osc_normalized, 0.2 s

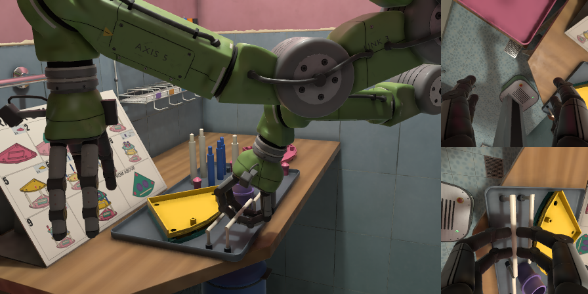R 336 128 48, 39 12 -91, 88 26 41, 4, tips 18 -11 130, 18 9 130, -18 10 130, -18 -10 130. L 330 452 196, 0 0 -100, 71 -70 0, 126, tips 18 74 147, 18 -74 147, -18 -74 147, -18 74 147. Base. Camera -141 731 409, 63 -73 -27, -77 -64 -4

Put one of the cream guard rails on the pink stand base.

[-0.002, 0.001, 0.096, 0.000, 0.000, 0.000, 1.00, 0.000, 0.000, 0.000, 0.000, 0.000, 0.000, 0.000, 0.000, 0.000, 0.000, 0.000, 0.000, 0.000, 0.000, 0.000, 0.000, 0.000, 0.000, -1.00, 0.000, 0.000, 0.000, 0.000, 0.000, 0.000, 0.000, 0.000, 0.000, 0.000, 0.000, 0.000, 0.000, 0.000, 0.000]
